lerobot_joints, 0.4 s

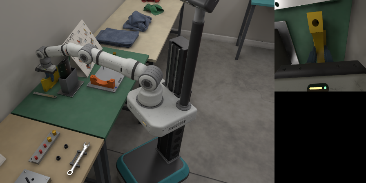R joints 55 76 33 0 71 -96, 491 -626 45, 0 0 -100, 65 -76 0, 20. Torso joints 577. Base. Camera 688 864 1134, -40 -64 -66, -85 53 0
{"j1.pos": 55.4, "j2.pos": 76.4, "j3.pos": 32.7, "j4.pos": -0.1, "j5.pos": 70.9, "j6.pos": -95.7, "grip.pos": 18, "t1.pos": 577.0, "forward.pos": 0.0, "left.pos": 0.0, "turn_left.pos": 0.0}

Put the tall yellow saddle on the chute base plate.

{"j1.pos": 55.5, "j2.pos": 70.6, "j3.pos": 34.5, "j4.pos": -0.1, "j5.pos": 74.9, "j6.pos": -94.7, "grip.pos": 0, "t1.pos": 577.2, "forward.pos": 0.0, "left.pos": 0.0, "turn_left.pos": 0.0}
